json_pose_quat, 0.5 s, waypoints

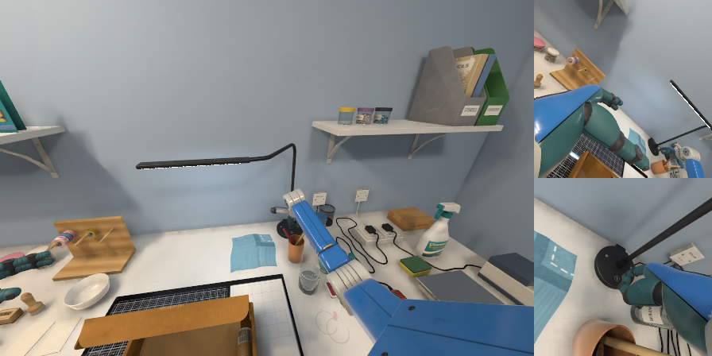R 669 -425 77, -21 9 -97, 73 -65 -22, 0, tips 32 78 95, 29 110 122, 6 40 64. L 510 249 368, 18 -98 -14, -95 -20 24, 96, tips 15 12 123, 21 -106 124, 4 -106 125. Base. Camera 137 -39 649, 82 -39 -41, -42 -91 0
{"right": {"position": [0.669, -0.425, 0.077], "rotation": [0.085, -0.905, -0.408, 0.079], "gripper": 0.000, "thumb": [0.032, 0.078, 0.095], "index": [0.029, 0.110, 0.122], "middle": [0.006, 0.040, 0.064]}, "left": {"position": [0.510, 0.249, 0.368], "rotation": [0.480, 0.633, -0.409, 0.448], "gripper": 0.096, "thumb": [0.015, 0.012, 0.123], "index": [0.021, -0.106, 0.124], "middle": [0.004, -0.106, 0.125]}, "base": [0.000, 0.000, 0.000]}

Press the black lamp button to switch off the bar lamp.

{"right": {"position": [0.670, -0.426, 0.069], "rotation": [0.085, -0.905, -0.408, 0.080], "thumb": [0.033, 0.078, 0.094], "index": [0.029, 0.111, 0.121]}, "left": {"position": [0.510, 0.250, 0.368], "rotation": [0.480, 0.633, -0.409, 0.449]}}
